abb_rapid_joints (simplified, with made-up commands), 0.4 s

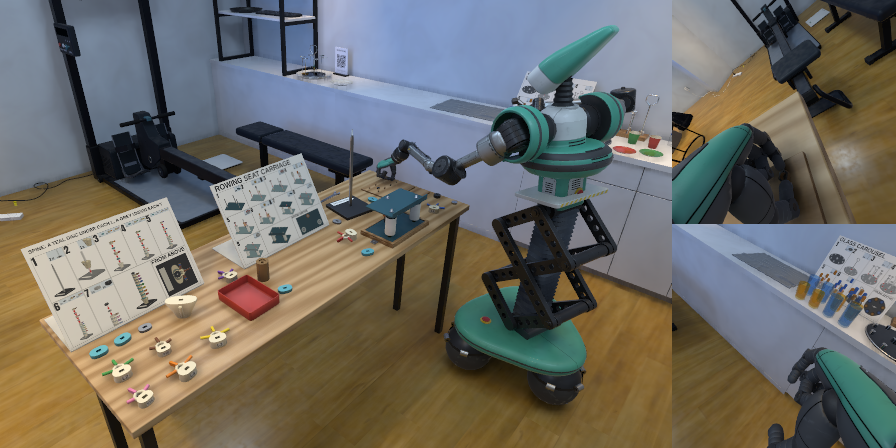R joints 116 78 -118 116 -134 63 -71, 547 -363 169, 27 22 -94, 64 -77 1, 34, tips 16 13 110, 15 80 110, 6 44 74, -10 40 66, -21 39 60. L joints 52 19 -28 57 7 -63 45, 689 290 4, 0 1 -100, -88 -47 0, 5, tips 17 -33 107, 18 -61 108, 7 -44 74, -10 -40 66, -21 -39 59. Torso joints 213. Base. Camera -1009 1512 940, 76 -43 -49, -49 -87 1
T_ROB_R: MoveAbsJ [115.5,78.1,-118.1,115.5,-134.1,62.6,-71.1], v10, fine, tool0;
T_ROB_R: g_MoveTo 33.9;
T_ROB_R: Set_thumb [15.5,12.9,109.7];
T_ROB_R: Set_index [15.2,80.0,110.3];
T_ROB_R: Set_middle [6.1,43.8,74.4];
T_ROB_R: Set_ring [-10.0,40.0,65.9];
T_ROB_R: Set_little [-21.0,39.3,59.6];
T_ROB_L: MoveAbsJ [51.6,19.1,-28.4,56.9,6.6,-63.3,45.2], v10, fine, tool0;
T_ROB_L: g_MoveTo 4.7;
T_ROB_L: Set_thumb [17.4,-32.7,106.6];
T_ROB_L: Set_index [18.2,-61.0,107.7];
T_ROB_L: Set_middle [6.6,-43.7,74.3];
T_ROB_L: Set_ring [-10.4,-40.1,65.7];
T_ROB_L: Set_little [-21.1,-39.3,59.2];
Set_torso [212.7];
Set_base [0.0,0.0,0.0];

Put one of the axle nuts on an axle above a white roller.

T_ROB_R: MoveAbsJ [115.5,78.1,-118.1,115.4,-134.1,62.6,-71.1], v10, fine, tool0;
T_ROB_R: g_MoveTo 34.0;
T_ROB_R: Set_thumb [15.6,13.0,109.7];
T_ROB_R: Set_index [15.2,79.9,110.2];
T_ROB_R: Set_middle [6.3,43.7,74.8];
T_ROB_R: Set_ring [-10.0,40.1,65.2];
T_ROB_R: Set_little [-21.5,39.3,58.9];
T_ROB_L: MoveAbsJ [51.7,18.9,-28.5,56.5,6.6,-63.0,45.2], v10, fine, tool0;
T_ROB_L: g_MoveTo 1.7;
T_ROB_L: Set_thumb [17.4,-32.2,105.9];
T_ROB_L: Set_index [18.2,-57.7,106.9];
T_ROB_L: Set_middle [6.6,-43.8,73.6];
T_ROB_L: Set_ring [-10.4,-40.1,65.6];
T_ROB_L: Set_little [-20.7,-39.3,59.3];
